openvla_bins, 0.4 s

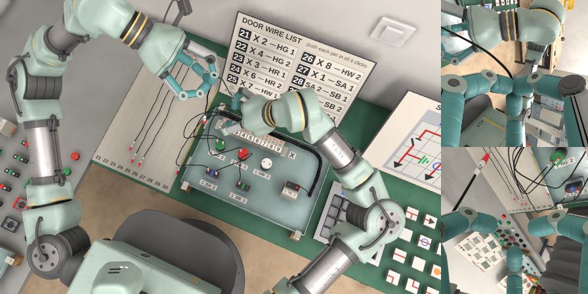R 33 -71 912, -52 0 85, 4 100 2, 34, tips 0 -28 133, 21 12 130, -20 12 130. L -15 -120 687, 77 47 42, 61 -39 -69, 0, tips 0 5 133, 7 -5 134, -9 -6 130. Base. Camera 1196, 0 -27 -96

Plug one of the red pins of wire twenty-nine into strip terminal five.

120 126 131 129 127 129 79 128 129 127 128 128 127 127 127 128 128 128 128 128 128 128 1 128 128 128 128 128 128 128 128 128 128 128 128
